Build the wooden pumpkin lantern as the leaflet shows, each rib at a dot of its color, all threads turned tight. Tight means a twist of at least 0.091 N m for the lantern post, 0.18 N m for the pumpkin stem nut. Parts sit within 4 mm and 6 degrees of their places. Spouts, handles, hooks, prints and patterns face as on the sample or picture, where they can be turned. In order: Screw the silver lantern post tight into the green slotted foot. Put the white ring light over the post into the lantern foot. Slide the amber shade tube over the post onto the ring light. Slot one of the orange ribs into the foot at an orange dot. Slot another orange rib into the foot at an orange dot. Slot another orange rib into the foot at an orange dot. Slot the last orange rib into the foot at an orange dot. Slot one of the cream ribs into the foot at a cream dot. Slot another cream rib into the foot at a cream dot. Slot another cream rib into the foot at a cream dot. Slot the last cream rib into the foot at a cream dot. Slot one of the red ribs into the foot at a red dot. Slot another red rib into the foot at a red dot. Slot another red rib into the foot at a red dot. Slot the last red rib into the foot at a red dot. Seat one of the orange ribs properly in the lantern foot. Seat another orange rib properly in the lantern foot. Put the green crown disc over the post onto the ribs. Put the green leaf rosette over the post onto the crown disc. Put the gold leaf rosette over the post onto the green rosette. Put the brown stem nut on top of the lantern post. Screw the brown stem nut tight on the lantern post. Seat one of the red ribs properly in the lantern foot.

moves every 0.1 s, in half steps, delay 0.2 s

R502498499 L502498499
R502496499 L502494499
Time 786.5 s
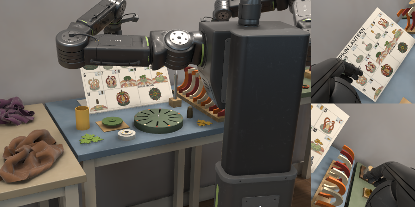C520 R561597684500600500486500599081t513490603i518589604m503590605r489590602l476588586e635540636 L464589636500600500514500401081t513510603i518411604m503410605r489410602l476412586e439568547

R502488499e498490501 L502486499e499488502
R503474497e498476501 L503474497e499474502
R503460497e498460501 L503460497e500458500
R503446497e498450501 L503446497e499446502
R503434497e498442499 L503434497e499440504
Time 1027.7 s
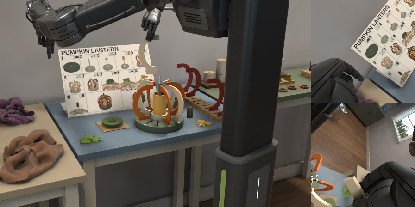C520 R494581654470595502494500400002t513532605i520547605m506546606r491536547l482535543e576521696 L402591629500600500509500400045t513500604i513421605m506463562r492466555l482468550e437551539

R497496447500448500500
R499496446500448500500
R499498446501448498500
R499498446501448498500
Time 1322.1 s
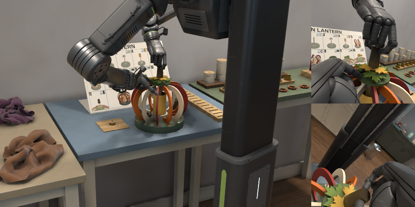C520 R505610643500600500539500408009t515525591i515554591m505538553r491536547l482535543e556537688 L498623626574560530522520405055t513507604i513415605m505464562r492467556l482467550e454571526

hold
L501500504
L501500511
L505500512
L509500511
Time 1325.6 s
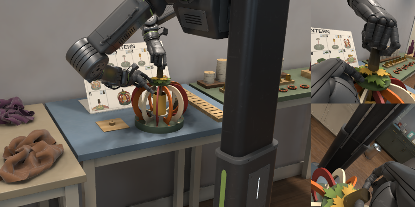C520 R505610643500600500539500408009t515525591i515554591m505538553r491536547l482535543e556537688 L497623630578560517505521402050t513507604i514425607m505464562r492467556l482467550e452572533

L497500503499508502500i498499500
L499500504500508500500i498500500
L499500504498508499500i498501500
hold
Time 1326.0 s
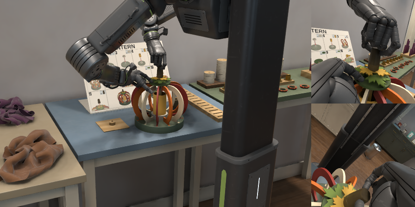C520 R505610643500600500539500408009t515525591i515554591m505538553r491536547l482535543e556537688 L496623630579560513500521402051t513507604i513424606m505464562r492467556l482467550e451572535

hold
hold
Li499500500
hold
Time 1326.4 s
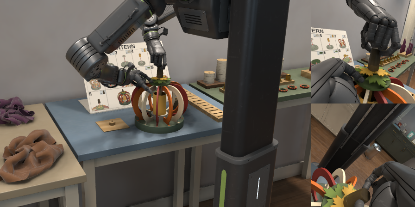C520 R505610643500600500539500408009t515525591i515554591m505538553r491536547l482535543e556537688 L496623630580560510497521402050t513507604i513425607m505464562r492467556l482467550e451573537

hold
L502500501
hold
L502498501
hold
L502498499
Li499499500
hold
L502498501i499499500
Li499499500
hold
Li500498499
Li500497499
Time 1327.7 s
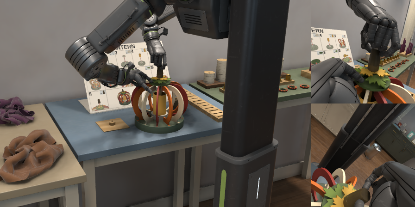C520 R505610643500600500539500408009t515525591i515554591m505538553r491536547l482535543e556537688 L496623630579560510497520402050t513507604i512425607m505464562r492467556l482467550e451572537

hold
R502502499500494500500
R502502499500486500500
R502502499500480500500e481492493 Li501497500
R502502499501478498500
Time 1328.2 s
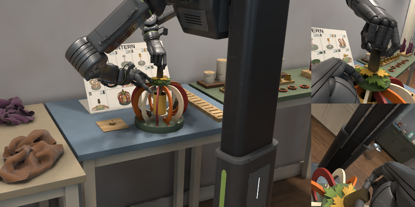C520 R505610643500600500539500408009t515525591i515554591m505538553r491536547l482535543e556537688 L496623630579560510497520402050t513507604i512425606m505464562r492467556l482467550e451572537

R502502499501476498500e470486487
R502502499498476499500e472484488
R502502499500476500500
R502502499500476500500e474482488
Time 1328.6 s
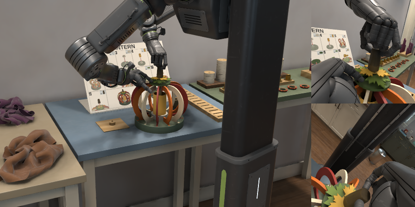C520 R505610643500600500549500413009t515525591i515554591m505538553r491536547l482535543e552535687 L496623630579560510497520402051t513507604i513424607m505464562r492467556l482467550e451572537

R504502499500476500500
R502502499500476500500e471486485 Li500495499
R502502499500476500500 Li500493499
R502502499500476500500 Li500493498
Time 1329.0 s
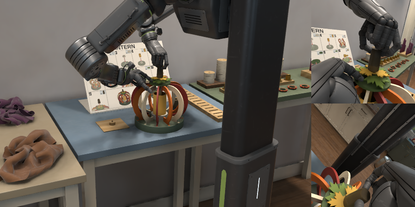C520 R505610643500600500560500420009t515525591i515554591m505538553r491536547l482535543e549533685 L496623631579560510497520402052t513507604i513422606m505464562r492467556l482467550e451572537

R502502499500476500500e479492488 Li500494498
R504502501500478500500 Li500496498
R502502501501484498500e482490489 Li500495498
hold
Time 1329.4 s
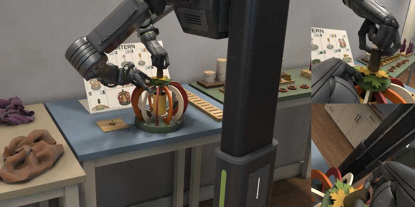C520 R505610643500600500569500428009t516525591i515554591m505538553r491536547l482535543e545531684 L496623630579560510497520402054t513507604i513417606m505464562r492467556l482467550e451572537

Li500494498
hold
hold
hold
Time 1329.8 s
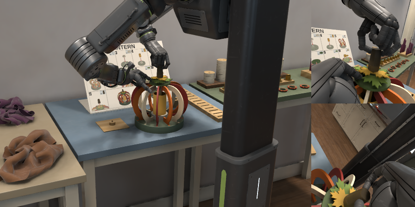C520 R505610643501600500574500433009t516525591i515554591m505538553r491536547l482535543e543530682 L496622630579560510497520402055t513507604i512416605m505464562r492467556l482467550e451572537

hold
L492498498502500501500
L485498496
L483492493501496502500
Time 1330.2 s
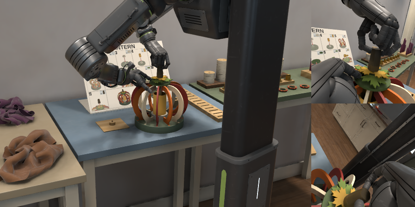C520 R505610643501600500574500433009t516525591i515554591m505538553r491536547l482535543e543530682 L496623630579560510497520402056t513507604i512414605m505464562r492467556l482467550e451572537

L493488490501490502500i500501500
L501484488500482500500
L508482486500476500500
L517484486500472500500
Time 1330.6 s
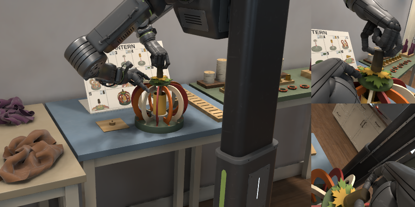C520 R505610643501600500574500433009t516525591i515555591m505538553r491536547l482535543e543530682 L493621630579561513500521402055t513507604i513415605m505464562r492467556l482467550e451571535

L523486486502470501500i500497499
L527490487502468501500
L529492486502468501500
L532494489500468500500
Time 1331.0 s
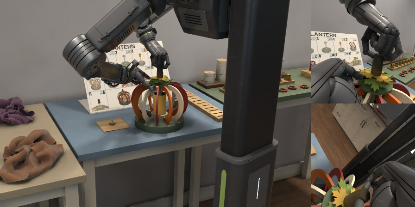C520 R505610643501600500574500433009t516525591i515554591m505538553r491536547l482535543e543530682 L495619628576561524514521403054t513507604i513418606m505464562r492467556l482467550e451569529

L534494491500468500500
L535496494500468500500
L536498498502468501500e506508502
L536500498501468502500e515518500
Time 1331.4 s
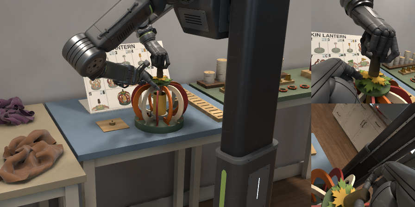C520 R505610643501600500574500433009t516525591i515554591m505538553r491536547l482535543e543530682 L500618627570561537531522407054t513507604i513417606m505464562r492467556l482467550e451568526

L535502500499470502500
L531504501499474502500
L525506501500480500500
L518510503500486500500
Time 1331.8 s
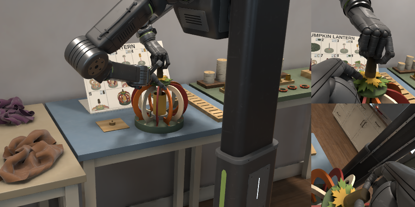C520 R505610643501600500574500433009t516525591i515554591m505538553r491536547l482535543e543530682 L505618627562561549546522414054t513507604i513417606m505464562r492467556l482467550e452570526

L512512501
L508510502500494500500
hold
Li500497499
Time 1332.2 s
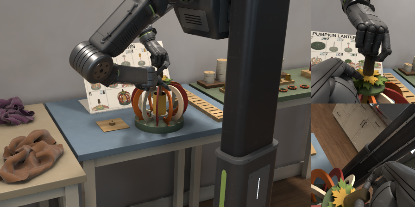C520 R505610643501600500574500433009t516525591i515554591m505538553r491536547l482535543e543530682 L507620627558561554552522418054t513507604i513417606m505464562r492467556l482467550e456573526

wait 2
L502500499i500498499
L504500499500498500500
L504500499499496498500
L507498498i500497499
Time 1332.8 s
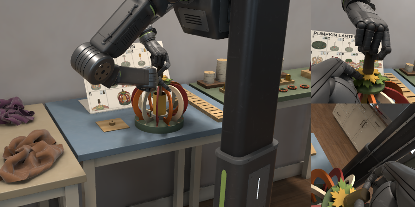C520 R505610643501600500574500433009t516525591i515554591m505538553r491536547l482535543e543530682 L507621627558561554553522418054t513507604i513417606m505464562r492467556l482467550e456574526

L507498498499494498500i500496499
L509498498
L506498500500494500500
L506500500500494500500i500499500
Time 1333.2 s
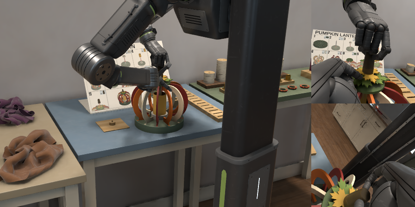C520 R505610643501600500574500433009t516525591i515554591m505538553r491536547l482535543e543530682 L508620627557560555556521420055t513507604i513416605m505464562r492467556l482467550e457574526

L506500500500494500500
L506500500500494500500
L507498498500494500500
L507498498
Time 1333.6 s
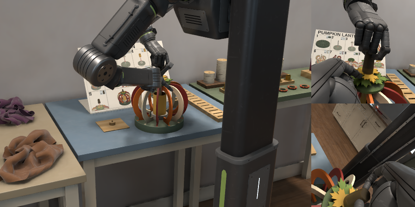C520 R505610643501600500574500433009t516525591i515554591m505538553r491536547l482535543e543530682 L509620627556560557558521421055t513507604i513414605m505464562r492467556l482467550e458575526

hold
L504500499500498500500
hold
hold
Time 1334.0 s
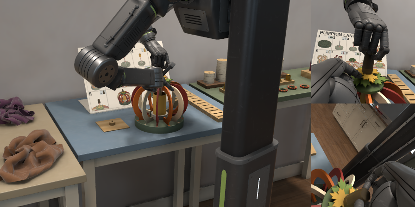C520 R505610643501600500574500433009t516525591i515554591m505538553r491536547l482535543e543530682 L509620627554560558560521423056t513507604i513414605m505464562r492467556l482467550e459576526

Li500501500
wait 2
Rt501524485
hold
L504500501500498500500
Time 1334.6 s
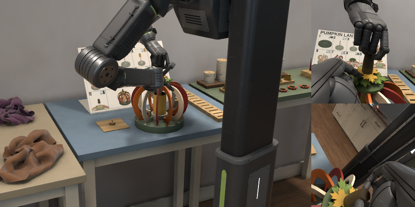C520 R505610643501600500574500433009t516525591i515554591m505538553r491536547l482535543e543530682 L509620627554560559560521423055t513507604i513414605m505464562r492467556l482467550e459576526

hold
R502502499 L506500500500496500500
L506500500500496500500
L508498500500494500500
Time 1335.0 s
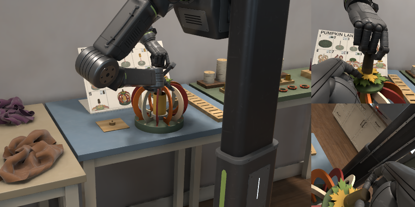C520 R505610643501600500574500433009t515525591i515555591m505538553r491536547l482535543e543530682 L510620627554560559561521424055t513507604i513414605m505464562r492467556l482467550e459576526

hold
L506498500502494501500
L506500500502494501500
L506500500
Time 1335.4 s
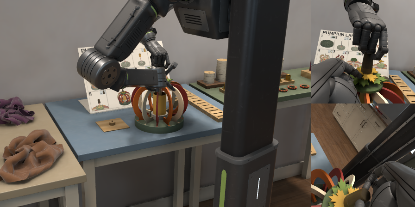C520 R505610643501600500574500433009t515525591i515554591m505538553r491536547l482535543e543530682 L510620628552560561563521425055t513507604i513415605m505464562r492467556l482467550e461577526

L506500500499494502500
hold
hold
L504500499500500500500
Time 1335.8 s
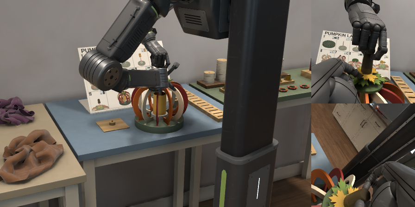C520 R505610643501600500574500433009t515525591i515555591m505538553r491536547l482535543e543530682 L511620628550560562565521427055t513507604i513414605m505464562r492467556l482467550e462578525

hold
hold
hold
R502502499500506500500
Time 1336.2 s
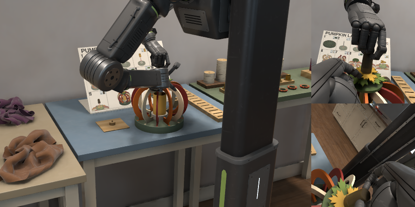C520 R505610643501600500574500433009t515525591i515554591m505538553r491536547l482535543e543530682 L511620628549560563566521428055t513507604i513414605m505464562r492467556l482467550e462579526

R502504499500514500500
R502504499500520500500
R502504501500522500500 Li501501500
R502506501500522500500 Li501503500
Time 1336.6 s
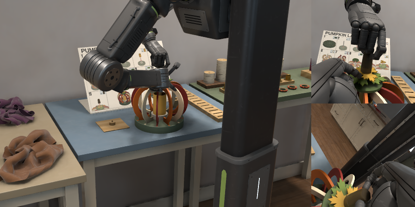C520 R505610643501600500572500430009t514525591i515555591m505538553r491536547l482535543e544530683 L511620628550560563566521428055t513507604i513414605m505464562r492467556l482467550e462579526

R502506499500524500500 Li500501500
R501504498500524500500 Li500499500
R501504498500524500500e512500508
R501504498500524500500 Li500499500
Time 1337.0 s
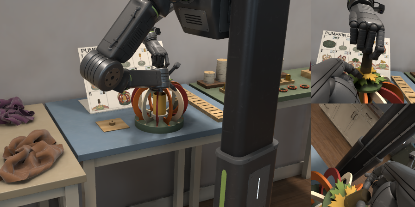C520 R505610643501600500563500422009t513525591i516555591m505538553r491536547l482535543e546530684 L511620628550560563566521428054t513507604i513416605m505464562r492467556l482467550e462579526

R500504500500524500500
R500504500500524500500
R501504498500524500500
R501504498500524500500
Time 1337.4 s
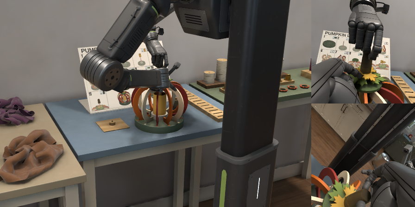C520 R505610643501600500552500415009t512525591i516555591m505538553r491536547l482535543e548530686 L511620628550560562566521428055t513507604i513415605m505464562r492467556l482467550e462579526

R500504500500524500500
R500504500500524500500t505524485i504478486
R501504498500522500500e516496509
R500504500500524500500
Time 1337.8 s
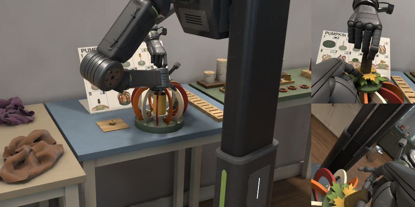C520 R505610643501600500541500409009t512525591i516555591m505538553r491536547l482535543e551530687 L511620628550560562566521428055t513507604i513414605m505464562r492467556l482467550e462579526

R500504500500524500500
R500504500500524500500
R500504500500524500500
R500504500500524500500
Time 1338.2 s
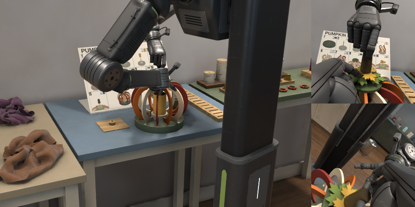C520 R505610643501600500530500405009t513525591i515555591m505538553r491536547l482535543e553529688 L511620628550560562566521428055t513507604i513414605m505464562r492467556l482467550e462579526

R500504500500524500500
R500504500500524500500
R500504500500524500500
R500504500500522500500e515494506
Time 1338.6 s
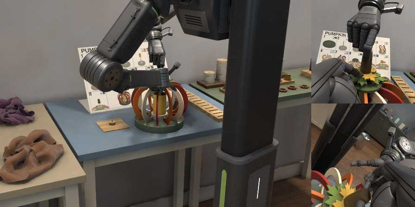C520 R505610643501600500518500402009t513525591i515555591m505538553r491536547l482535543e556529690 L511620628550560562566521428055t513507604i513414605m505464562r492467556l482467550e462579526

R500504500500522500500
R500504500500524500500
R500504500500522500500
R500504500500518500500
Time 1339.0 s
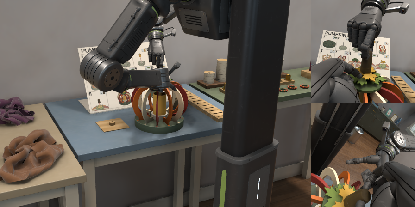C520 R505610643501600500506500400009t513525591i515555591m505538553r491536547l482535543e558529691 L511620628550560562566521428055t513507604i513414605m505464562r492467556l482467550e462579526

hold
hold
hold
hold
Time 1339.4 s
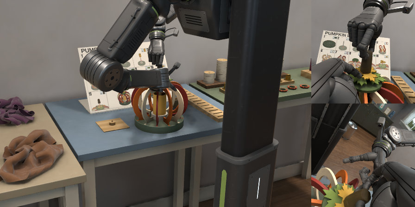C520 R505610643500600500497500400009t513525591i515555591m505538553r491536547l482535543e560528692 L511620628550560562566521428055t513507604i513414605m505464562r492467556l482467550e462579526

R500504500500492500500
R500504500500482500500
R501504498500474500500t505524485
R501504498500470500500e476506489
R502502499500470500500
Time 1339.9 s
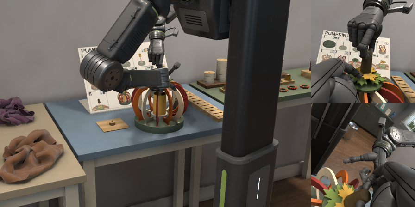C520 R505610643500600500500500400009t514525591i515555591m505538553r491536547l482535543e560528691 L511620628550560563566521428055t513507604i513414605m505464562r492467556l482467550e462579526

R502502499500470500500
R502502499500470500500
R502502499500468500500
R502502499500468500500
